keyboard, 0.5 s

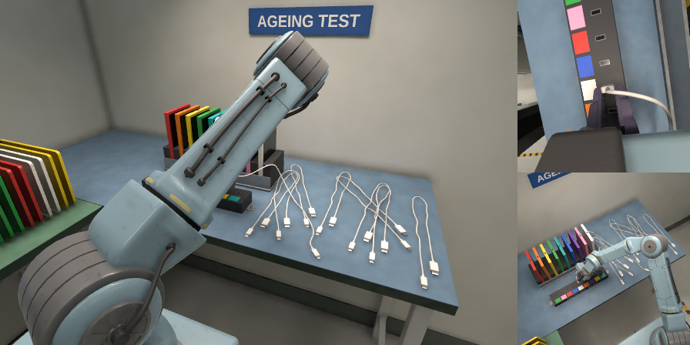R -185 414 773, -53 82 22, 38 0 92, 14. Camera 1271, 0 45 89, 100 0 0

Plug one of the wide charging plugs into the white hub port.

> d4 r8 s3 z15
